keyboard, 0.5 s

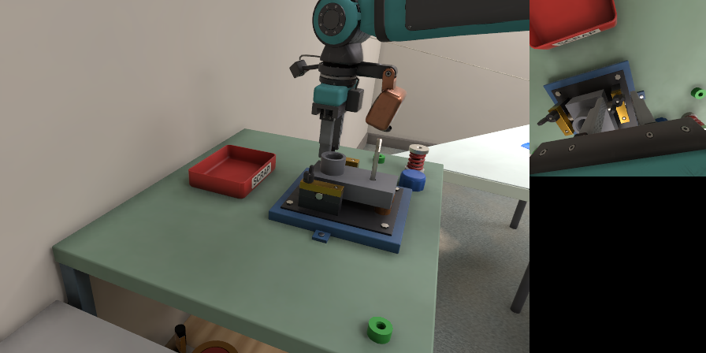R 131 256 675, 0 100 1, 45 0 89, 44. Camera 1190, 2 43 90, 100 -4 0

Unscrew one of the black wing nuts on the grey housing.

> x37
